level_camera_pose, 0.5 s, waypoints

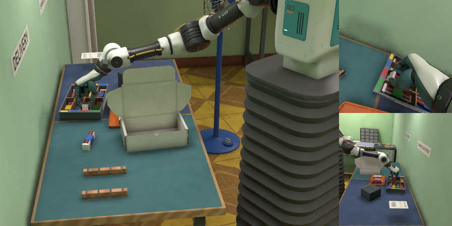R -329 825 1689, -4 97 -25, -100 -3 3, 9, tips 17 30 125, 17 62 126, 7 45 63, -10 43 56, -22 42 51. Base. Camera 881, 0 46 89, 100 1 0
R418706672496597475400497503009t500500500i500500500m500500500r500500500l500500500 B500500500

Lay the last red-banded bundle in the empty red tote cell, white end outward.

R418705672496597475400497504021t499489500i500512501m500499503r500499502l500499501
